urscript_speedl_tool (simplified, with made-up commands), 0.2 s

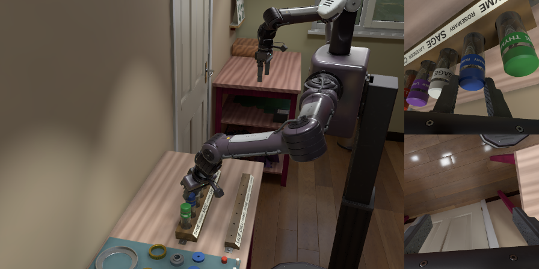R 298 550 1742, 0 100 0, -41 0 -91, 110. L -32 785 1107, -29 87 39, -80 0 -60, 34. Base. Camera 912, 0 44 90, 100 -1 0

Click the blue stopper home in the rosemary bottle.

right: speedl(in_tool([0.004, 0.005, -0.003, 0.01, 0.01, 0.00]), a=5)
right: rq_move(0)
left: speedl(in_tool([-0.039, 0.003, -0.019, 0.02, 0.32, 0.00]), a=5)
left: rq_move(255)
set_base([0.002, 0.000, 0.00])
